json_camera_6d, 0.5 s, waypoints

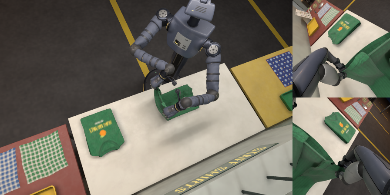R 75 -73 1415, 0 30 95, -86 49 -16, 1, tips 15 30 124, 21 46 124, 3 47 125, -13 47 122, -28 49 109. L 155 112 1355, 1 32 95, 96 -28 9, 0, tips 14 -35 124, 21 -48 125, 8 -49 125, -13 -47 122, -27 -49 109. Base. Camera 1584, 11 -35 -93
{"right": {"position": [0.075, -0.073, 1.415], "rotation": [0.515, 0.818, -0.254, -0.857, 0.491, -0.158], "gripper": 0.001, "thumb": [0.015, 0.030, 0.124], "index": [0.021, 0.046, 0.124], "middle": [0.003, 0.047, 0.125], "ring": [-0.013, 0.047, 0.122], "little": [-0.028, 0.049, 0.109]}, "left": {"position": [0.155, 0.112, 1.355], "rotation": [-0.296, -0.904, 0.309, 0.955, -0.283, 0.090], "gripper": 0.000, "thumb": [0.014, -0.035, 0.124], "index": [0.021, -0.048, 0.125], "middle": [0.008, -0.049, 0.125], "ring": [-0.013, -0.047, 0.122], "little": [-0.027, -0.049, 0.109]}, "base": [0.000, 0.000, 0.000]}

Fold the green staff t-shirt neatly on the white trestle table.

{"right": {"position": [0.120, -0.092, 1.422], "rotation": [0.552, 0.800, -0.236, -0.834, 0.533, -0.142], "gripper": 0.000, "thumb": [0.019, 0.064, 0.109], "index": [0.019, 0.029, 0.115], "middle": [0.005, 0.037, 0.120], "ring": [-0.013, 0.047, 0.122], "little": [-0.028, 0.049, 0.109]}, "left": {"position": [0.198, 0.094, 1.362], "rotation": [-0.320, -0.898, 0.303, 0.947, -0.315, 0.066], "gripper": 0.000, "thumb": [0.019, -0.068, 0.108], "index": [0.018, -0.029, 0.115], "middle": [0.005, -0.040, 0.120], "ring": [-0.013, -0.047, 0.122], "little": [-0.027, -0.049, 0.109]}, "base": [0.000, 0.000, 0.000]}
